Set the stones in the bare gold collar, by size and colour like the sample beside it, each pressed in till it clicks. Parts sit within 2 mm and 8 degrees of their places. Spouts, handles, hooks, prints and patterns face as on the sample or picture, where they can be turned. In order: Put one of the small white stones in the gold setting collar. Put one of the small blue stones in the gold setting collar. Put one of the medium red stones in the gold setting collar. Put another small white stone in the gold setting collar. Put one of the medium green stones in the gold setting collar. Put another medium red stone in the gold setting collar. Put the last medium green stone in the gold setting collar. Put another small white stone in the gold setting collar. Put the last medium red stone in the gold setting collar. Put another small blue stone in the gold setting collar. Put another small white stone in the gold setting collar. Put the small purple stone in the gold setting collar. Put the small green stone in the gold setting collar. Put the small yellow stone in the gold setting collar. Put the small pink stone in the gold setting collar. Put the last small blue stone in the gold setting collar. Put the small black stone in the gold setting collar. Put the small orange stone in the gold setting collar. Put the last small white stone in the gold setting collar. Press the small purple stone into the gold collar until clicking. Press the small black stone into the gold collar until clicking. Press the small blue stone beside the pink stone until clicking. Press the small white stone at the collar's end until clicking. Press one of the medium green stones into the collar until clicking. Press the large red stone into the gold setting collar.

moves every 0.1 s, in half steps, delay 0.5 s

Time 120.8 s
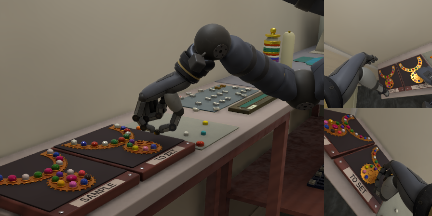C514 R502577500500600500402500519001t518534606i519556608m506544563r490541557l478541552e589559538 L483497473500600500594500467096t515512623i521394624m504394625r487393622l472396602e517485393

R500508500t500508496i501493496
R500518500t501510495i502491495r499501500
R501518502
R501514502t501511495i502490495
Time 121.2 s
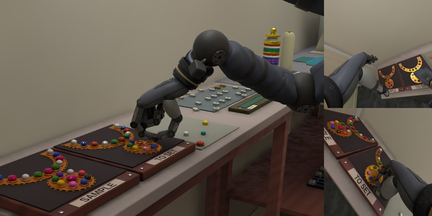C514 R501580498500600500401500516002t518534606i519556608m506545563r490542556l478542551e588560537 L483497473500600500594500467096t515512623i521394624m504394625r487393622l472396602e517485393

R500514500
R500518500t501510495
hold
hold
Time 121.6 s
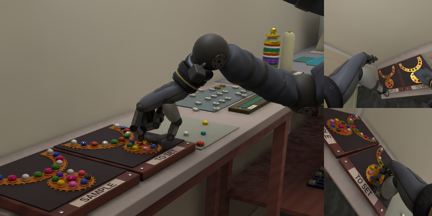C514 R501582498500600500401500516001t517534606i519556608m506545563r490543556l478542551e589561537 L483497473500600500594500467096t515512623i521394624m504394625r487393622l472396602e517485393

R500512497
hold
Rt502508497i501493496
R500508497t501503499i500497499
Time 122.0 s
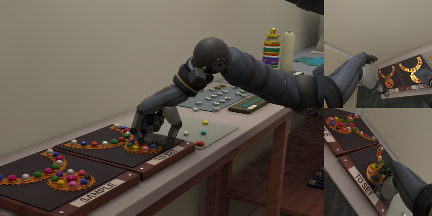C514 R501583498499600500401499516001t516534606i520556608m506545563r490543556l478542551e590562537 L484497473500600500594500467096t515512623i521394624m504394625r487393622l472396602e517485393

R500504497t500499500i500501500
R500502497t500497500i500502500
R500500497t500496502i500504500
R502498499t500495501i500505500
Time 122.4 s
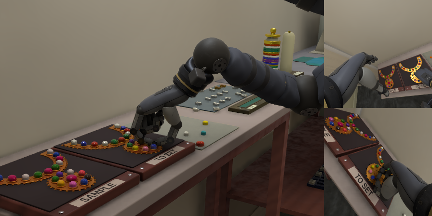C514 R501583498499600500401499517001t517534606i520556608m506545563r490543556l478542551e590562537 L483497473500600500594500467096t515512623i521394624m504394625r487393622l472396602e517485393

R500496500t500495500i498508500m500499505r500498503l501498502
R500486500t500498499i498506500m500498507r501497504l500499503
R500476503t501501499i499503500m500498507r500499505l501498506
R496470522t501502500m500500506r500500503
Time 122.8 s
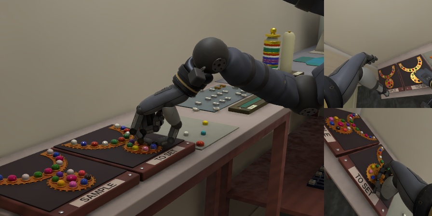C514 R501583498499600500401500516003t517533606i520557608m506545563r490543556l478542551e590562537 L483497473500600500594500467096t515512623i521394624m504394625r487393622l472396602e517485393

R490472546i500499500m500500505r500500502l500500502e501474523
R485480571r500500502l500500502
R483490590r500500502
R481498596r500500502l501499503
